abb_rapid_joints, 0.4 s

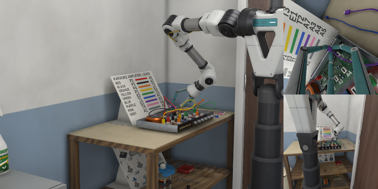R joints 134 86 93 107 -36 -81 35, -116 -716 902, 21 -73 -65, -17 62 -76, 17, tips 0 -17 199, 11 6 199, -12 7 199. Torso joints 496. Base. Camera 1645 1029 1345, -65 -75 -15, -76 65 0
MoveAbsJ [133.9,85.9,93.4,107.4,-36.4,-81.4,35.5], vmax, fine, tool0;
g_MoveTo 16.6;
Set_thumb [0.0,-17.2,199.3];
Set_index [11.5,5.9,198.7];
Set_middle [-12.0,7.0,199.0];
Set_torso [495.6];
Set_base [0.0,0.0,0.0];

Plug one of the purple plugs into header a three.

MoveAbsJ [135.9,94.9,95.5,104.5,-29.6,-93.9,28.4], vmax, fine, tool0;
g_MoveTo 17.6;
Set_thumb [0.0,-17.0,199.5];
Set_index [12.5,5.9,198.7];
Set_middle [-13.9,6.8,198.9];
